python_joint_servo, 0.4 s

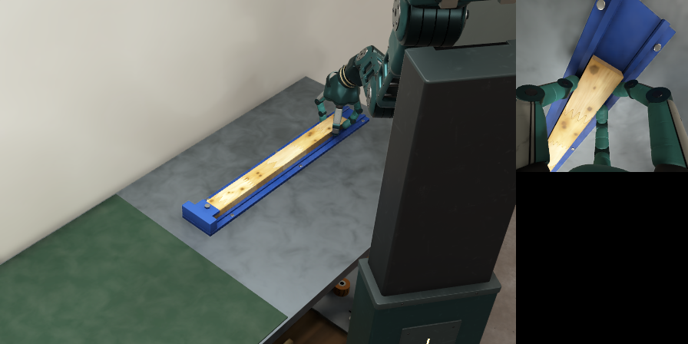R joints 12 26 55 37 -58 117, 567 -38 25, 2 3 -100, -79 -61 -3, 44, tips 0 -43 152, 21 12 149, -21 12 149. Torso joints 835. Base. Camera -943 504 1193, 75 -16 -64, -19 -98 3
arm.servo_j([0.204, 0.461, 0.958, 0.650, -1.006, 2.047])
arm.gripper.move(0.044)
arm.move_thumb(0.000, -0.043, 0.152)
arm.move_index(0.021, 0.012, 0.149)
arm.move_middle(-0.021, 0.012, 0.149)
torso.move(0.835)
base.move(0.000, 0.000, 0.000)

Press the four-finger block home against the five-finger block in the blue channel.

arm.servo_j([0.197, 0.457, 0.972, 0.645, -1.012, 2.047])
arm.gripper.move(0.049)
arm.move_thumb(0.000, -0.046, 0.152)
arm.move_index(0.024, 0.013, 0.149)
arm.move_middle(-0.023, 0.013, 0.149)
base.move(0.000, 0.000, -0.001)
